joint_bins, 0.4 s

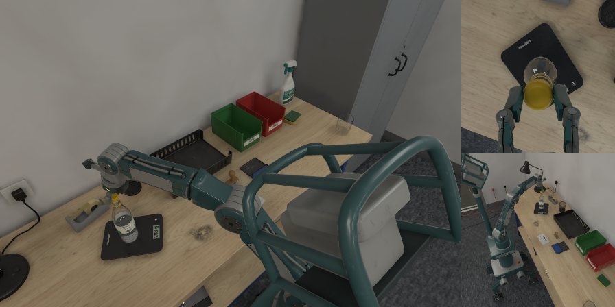R joints -26 32 57 0 72 0, 602 286 257, 30 15 -94, 44 -90 0, 31. Base. Camera -91 416 996, 54 -50 -68, -68 -73 0

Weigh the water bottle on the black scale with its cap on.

129 128 133 128 124 127 99 128 128 128
